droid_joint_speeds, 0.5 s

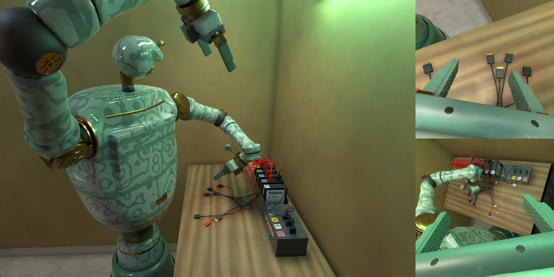R joints 145 25 -87 86 -65 89 -5, 367 21 691, 11 62 -78, 80 -52 -29, 110. L joints 31 70 -53 111 146 -138 84, 210 362 146, -71 -7 -70, 6 99 -16, 76. Torso joints 364. Base. Camera 645 -542 700, -46 82 -34, 88 48 -2

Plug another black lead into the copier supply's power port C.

[0.00, 0.00, 0.00, 0.00, 0.00, 0.00, 0.00, 0.00, -0.31, -0.16, -0.20, -0.46, -0.18, 0.18, -0.04, 0.31, 0.000, 0.000, 0.000, 0.000]
